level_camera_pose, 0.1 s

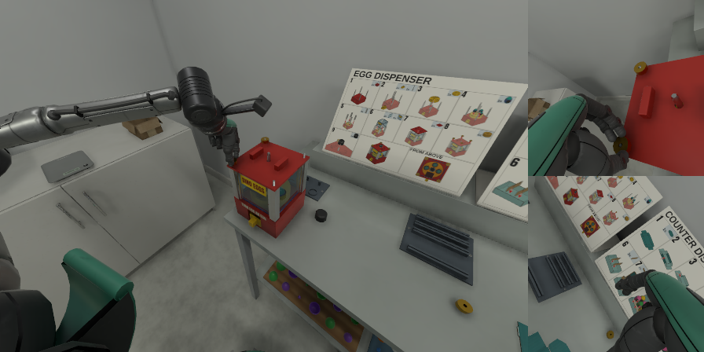R 570 226 98, -1 100 0, 16 1 99, 96, tips 15 -12 123, 24 106 124, 6 106 126, -10 41 66, -22 39 60. L -99 284 413, -2 100 2, 1 2 -100, 16, tips 14 -32 124, 24 -63 125, 6 -64 124, -10 -40 63, -21 -40 57. Base. Head 25 34. Camera 1313, -3 65 76, 100 5 0
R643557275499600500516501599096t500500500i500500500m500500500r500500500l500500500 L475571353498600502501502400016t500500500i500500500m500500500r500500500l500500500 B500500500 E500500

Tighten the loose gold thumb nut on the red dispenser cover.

R642557275499600500516501599096r500500499 L475571353497600502501502400003t503492498i500502500m500502500r500500498l501500499 E499500
